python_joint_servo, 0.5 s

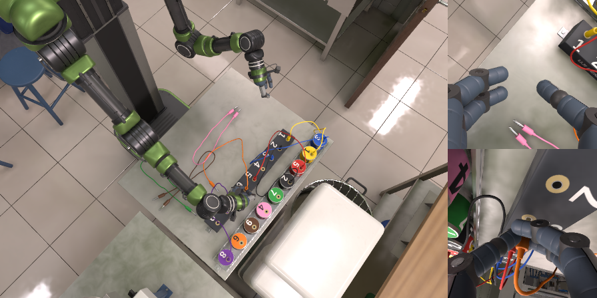R joints 3 43 41 61 -57 138, 750 -92 75, -5 59 -81, -88 -40 -24, 0, tips 0 -10 145, 12 -2 143, -12 13 147. L joints 12 5 125 31 -89 116, 555 281 183, 37 18 -91, 57 -82 7, 29, tips 0 24 145, 12 -23 147, -12 -22 146. Torso joints 623. Base. Camera 855 -362 1369, -21 26 -94, 76 65 1
right.servo_j([0.051, 0.746, 0.715, 1.067, -1.002, 2.417])
right.gripper.move(0.000)
right.move_thumb(0.000, -0.010, 0.145)
right.move_index(0.012, -0.002, 0.143)
right.move_middle(-0.012, 0.013, 0.147)
left.servo_j([0.218, 0.082, 2.179, 0.543, -1.555, 2.020])
left.gripper.move(0.029)
left.move_thumb(0.000, 0.024, 0.145)
left.move_index(0.012, -0.023, 0.147)
left.move_middle(-0.012, -0.022, 0.146)
torso.move(0.623)
base.move(0.000, 0.000, 0.000)

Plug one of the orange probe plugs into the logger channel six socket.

right.servo_j([0.016, 0.691, 0.903, 0.872, -1.011, 2.642])
right.gripper.move(0.005)
right.move_thumb(0.000, -0.013, 0.144)
right.move_index(0.012, 0.002, 0.142)
right.move_middle(-0.012, 0.017, 0.146)
left.servo_j([0.218, 0.081, 2.180, 0.543, -1.555, 2.020])
left.gripper.move(0.030)
left.move_middle(-0.012, -0.023, 0.147)
